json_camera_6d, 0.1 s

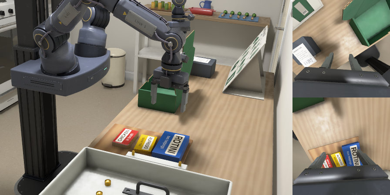R 76 23 1233, -5 91 41, 87 24 -43, 101. L 156 -250 1753, 1 96 28, -85 15 -51, 50. Base. Camera 644, 6 -91 -40
{"right": {"position": [0.076, 0.023, 1.233], "rotation": [0.486, -0.332, 0.808, 0.872, 0.242, -0.425], "gripper": 0.101}, "left": {"position": [0.156, -0.250, 1.753], "rotation": [0.528, 0.231, -0.817, -0.849, 0.153, -0.506], "gripper": 0.050}, "base": [0.000, 0.000, 0.000]}

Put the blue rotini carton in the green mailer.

{"right": {"position": [0.099, 0.057, 1.183], "rotation": [0.329, -0.366, 0.870, 0.943, 0.178, -0.282], "gripper": 0.101}, "left": {"position": [0.156, -0.250, 1.753], "rotation": [0.529, 0.231, -0.817, -0.849, 0.153, -0.506], "gripper": 0.050}, "base": [0.000, 0.000, 0.000]}
